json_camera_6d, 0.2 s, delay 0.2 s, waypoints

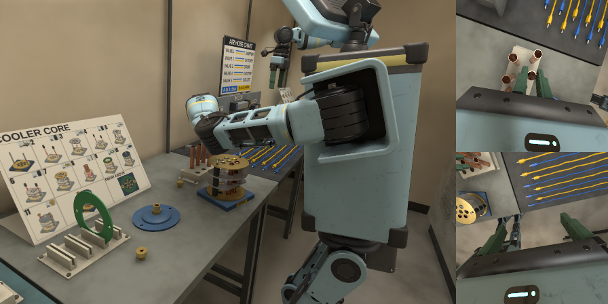R 217 -300 1207, -9 94 32, 46 -25 85, 110. L -76 -45 1173, 11 69 72, 92 19 -33, 18. Base. Camera 493, 9 -94 -32
{"right": {"position": [0.217, -0.300, 1.207], "rotation": [-0.885, -0.224, 0.408, 0.457, -0.251, 0.853], "gripper": 0.110}, "left": {"position": [-0.076, -0.045, 1.173], "rotation": [0.366, -0.699, 0.615, 0.924, 0.194, -0.329], "gripper": 0.018}, "base": [0.000, 0.000, 0.000]}

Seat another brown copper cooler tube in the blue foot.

{"right": {"position": [0.217, -0.301, 1.206], "rotation": [-0.885, -0.226, 0.407, 0.457, -0.249, 0.854], "gripper": 0.110}, "left": {"position": [-0.068, -0.125, 1.145], "rotation": [0.375, -0.690, 0.619, 0.920, 0.199, -0.337], "gripper": 0.009}, "base": [0.000, 0.000, 0.000]}
